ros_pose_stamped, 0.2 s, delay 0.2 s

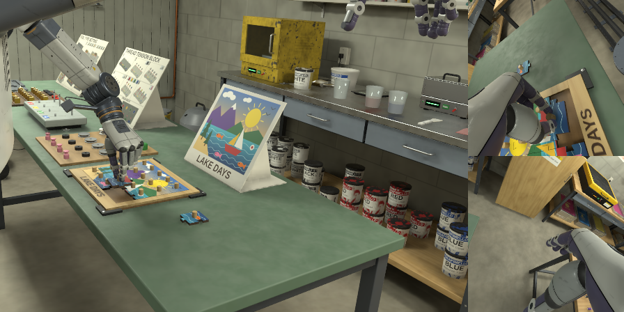R 606 -13 469, 0 0 -100, 100 0 0, 96, tips 15 -12 123, 21 106 124, 4 106 125, -13 107 122, -28 104 102. L 280 541 57, 0 0 -100, -53 85 -1, 1, tips 15 -34 124, 16 -56 126, 7 -45 62, -10 -43 55, -22 -42 51. Camera 247 -568 478, 27 91 -31, 96 -26 7
right_pose: {position: {x: 0.6063, y: -0.0133, z: 0.4691}, orientation: {x: -0.707, y: -0.707, z: 0.000, w: 0.001}}
right_gripper: {position: 0.0960}
right_thumb: {thumb_x: 0.0150, thumb_y: -0.0120, thumb_z: 0.1231}
right_index: {index_x: 0.0211, index_y: 0.1056, index_z: 0.1242}
right_middle: {middle_x: 0.0040, middle_y: 0.1063, middle_z: 0.1253}
right_ring: {ring_x: -0.0125, ring_y: 0.1067, ring_z: 0.1216}
right_little: {little_x: -0.0281, little_y: 0.1044, little_z: 0.1022}
left_pose: {position: {x: 0.2799, y: 0.5407, z: 0.0569}, orientation: {x: -0.274, y: 0.962, z: -0.003, w: 0.001}}
left_gripper: {position: 0.0015}
left_thumb: {thumb_x: 0.0146, thumb_y: -0.0339, thumb_z: 0.1243}
left_index: {index_x: 0.0160, index_y: -0.0557, index_z: 0.1258}
left_middle: {middle_x: 0.0065, middle_y: -0.0452, middle_z: 0.0623}
left_ring: {ring_x: -0.0104, ring_y: -0.0426, ring_z: 0.0554}
left_little: {little_x: -0.0221, little_y: -0.0417, little_z: 0.0505}

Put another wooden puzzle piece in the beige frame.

right_pose: {position: {x: 0.6071, y: -0.0134, z: 0.4685}, orientation: {x: -0.707, y: -0.707, z: 0.000, w: 0.000}}
left_pose: {position: {x: 0.2679, y: 0.5538, z: 0.0362}, orientation: {x: -0.317, y: 0.948, z: -0.003, w: 0.000}}
left_gripper: {position: 0.0000}
left_thumb: {thumb_x: 0.0158, thumb_y: -0.0460, thumb_z: 0.1207}
left_index: {index_x: 0.0180, index_y: -0.0446, index_z: 0.1220}
left_ring: {ring_x: -0.0102, ring_y: -0.0425, ring_z: 0.0554}
left_little: {little_x: -0.0215, little_y: -0.0412, little_z: 0.0509}
